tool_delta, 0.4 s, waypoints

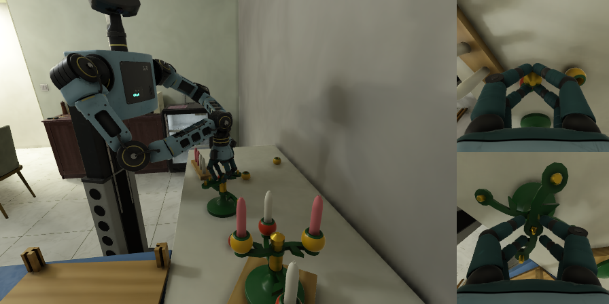R -33 392 774, -1 100 0, 82 1 -57, 20, tips 19 -19 130, 19 18 130, -19 19 130, -19 -17 130. L -27 449 1058, 0 100 -1, 100 0 -7, 0, tips 19 7 130, 19 -9 130, -19 -9 130, -19 8 130. Base. Camera 532, -1 35 94, 100 2 0

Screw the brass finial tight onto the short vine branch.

R495476461500500477510t500496501i500505501m500506501r500494501 L413539449500500460500t499492496i500513494m500512495r500487494 B500500500
